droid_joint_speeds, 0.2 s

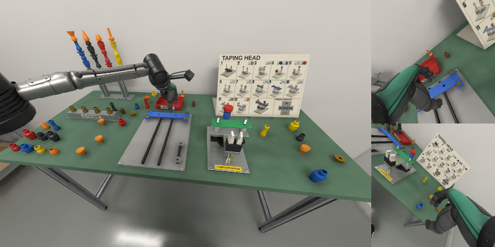R joints 92 125 -53 136 112 -71 6, 318 -378 215, -1 0 -100, 98 18 -1, 42, tips 15 18 124, 23 75 125, 7 75 125, -10 40 66, -21 39 59. L joints 110 38 -99 88 68 -65 58, 644 136 95, -1 0 -100, -100 -1 1, 55, tips 15 -12 125, 23 -82 126, 7 -82 126, -10 -41 66, -22 -39 59. Torso joints 204. Base. Head 7 31. Camera 166 11 406, 75 10 -65, 12 -99 -2

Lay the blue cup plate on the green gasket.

[0.00, 0.01, 0.00, 0.00, 0.00, 0.00, 0.00, 0.56, 0.000, 0.000, 0.000, 0.000, 0.000, 0.000, 0.000, 0.000, 0.000, 0.000, 0.000, 0.000, 0.000, 0.000, 0.000, -0.22, 0.11, -0.01, -0.29, -0.02, 0.29, -0.33, 0.42, 0.000, 0.000, 0.000, 0.000, 0.000, 0.000, 0.000, 0.000, 0.000, 0.000, 0.000, 0.000, 0.000, 0.000, 0.000, 0.000, 0.000, 0.000, 0.00, 0.00, 0.00]
